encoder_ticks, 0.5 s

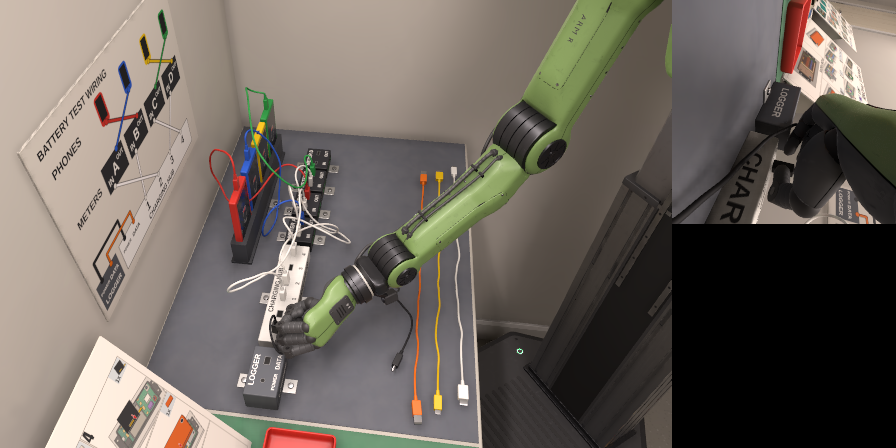R joints 15 0 47 11 -72, 621 -197 45, 71 -57 -41, 65 76 6, 7, tips 18 32 107, 18 63 108, 6 44 74, -10 40 65. Torso joints 894. Base. Camera 775 289 824, -33 -60 -73, -88 48 0
2214,2048,2585,2174,1230,7,18,32,107,18,63,108,6,44,74,-10,40,65,894,0,0,2048

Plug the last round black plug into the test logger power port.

2164,2038,2691,2118,1220,6,18,32,107,18,62,108,6,44,74,-10,40,66,894,0,0,2048
